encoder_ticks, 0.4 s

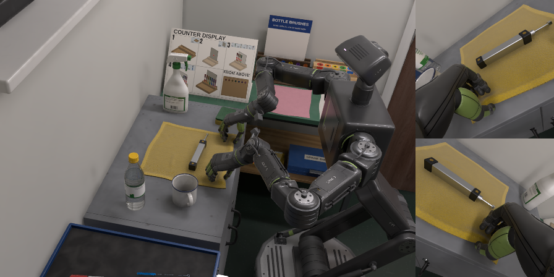R joints 78 39 -81 129 -140 95 -83, 443 -94 17, 10 11 -99, 98 -17 8, 24, tips 15 26 124, 21 65 125, 4 64 125, -12 63 122, -28 66 109. L joints 90 49 -94 122 51 -64 74, 480 113 17, 6 -14 -99, -98 18 -8, 24, tips 15 -24 125, 21 -62 126, 4 -64 126, -13 -64 122, -27 -67 109. Torso joints 363. Camera 558 1366 1171, -2 -78 -62, -100 -3 6
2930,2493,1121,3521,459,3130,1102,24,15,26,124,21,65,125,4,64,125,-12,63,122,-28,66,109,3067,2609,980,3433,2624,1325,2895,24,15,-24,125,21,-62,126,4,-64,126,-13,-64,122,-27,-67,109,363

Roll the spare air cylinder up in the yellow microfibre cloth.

2929,2492,1120,3512,457,3127,1102,11,15,32,124,21,58,125,4,58,125,-12,54,121,-28,58,109,3061,2603,979,3419,2617,1333,2891,3,15,-36,124,21,-50,125,4,-55,125,-13,-54,122,-27,-58,109,363
